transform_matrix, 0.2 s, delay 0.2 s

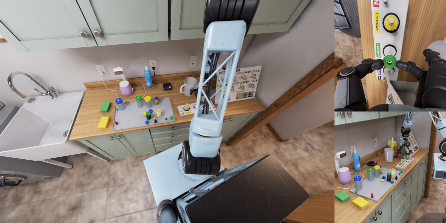R 473 -332 1012, 0 0 -100, 98 -19 0, 29, tips 0 -29 158, 30 95 176, 0 24 160, -30 95 176. Camera 7 173 1732, 53 -24 -81, -41 -91 0
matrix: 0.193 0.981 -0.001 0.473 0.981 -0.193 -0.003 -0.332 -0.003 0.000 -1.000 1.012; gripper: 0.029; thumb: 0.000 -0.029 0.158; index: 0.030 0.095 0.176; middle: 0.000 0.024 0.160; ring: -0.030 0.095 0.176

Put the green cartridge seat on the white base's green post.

matrix: 0.193 0.981 0.000 0.473 0.981 -0.193 -0.003 -0.332 -0.003 0.001 -1.000 0.984; gripper: 0.014; thumb: 0.000 -0.023 0.156; index: 0.030 0.094 0.176; middle: 0.000 0.013 0.155
